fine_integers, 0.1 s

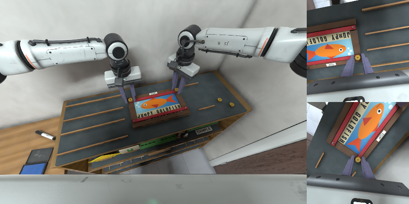R 543 -122 46, 0 0 -100, 74 67 0, 28. L 477 112 47, 0 0 -100, -26 97 0, 28. Base. Head 0 54. Camera 143 0 490, 58 0 -81, 0 -100 0
54316,-12153,4580,12684,28701,-1,2786,47717,11228,4711,4135,-31122,40,2774,0,0,0,-6,9476

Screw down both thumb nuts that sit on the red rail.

54316,-12156,4580,6037,30793,12,2786,47715,11228,4711,10775,-29495,46,2774,-13,1,3,-33,9464
